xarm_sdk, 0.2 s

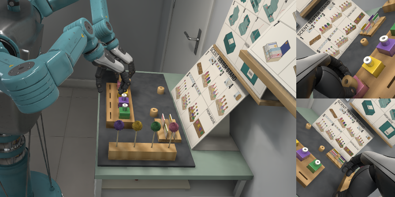R 420 -201 213, 0 0 -100, 100 6 0, 50, tips 15 14 124, 24 79 125, 7 79 125. L 483 110 102, 0 1 -100, -98 20 0, 24, tips 16 -28 125, 24 -67 125, 6 -67 125. Base. Camera 375 -1062 715, 17 84 -52, 98 -12 13
right.set_servo_cartesian([419.9, -200.7, 212.9, 180.0, 0.2, 93.2])
right.set_gripper_position(443)
right.move_thumb(15.0, 14.2, 124.3)
right.move_index(23.7, 79.1, 125.1)
right.move_middle(6.6, 79.2, 125.1)
left.set_servo_cartesian([482.6, 110.0, 101.7, 180.0, 0.6, -101.4])
left.set_gripper_position(217)
left.move_thumb(15.8, -27.6, 124.6)
left.move_index(23.7, -66.9, 125.4)
left.move_middle(6.1, -67.2, 125.0)
base.move(0.0, 0.0, 0.0)

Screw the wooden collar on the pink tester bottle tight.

right.set_servo_cartesian([420.0, -200.5, 212.9, 180.0, 0.3, 93.2])
right.set_gripper_position(447)
right.move_thumb(15.0, 14.3, 124.3)
right.move_index(23.7, 79.2, 125.1)
left.set_servo_cartesian([482.1, 111.3, 100.7, 179.4, 0.2, -124.4])
left.set_gripper_position(84)
left.move_thumb(16.4, -40.7, 121.3)
left.move_index(23.0, -60.8, 123.4)
left.move_middle(6.0, -62.5, 123.8)
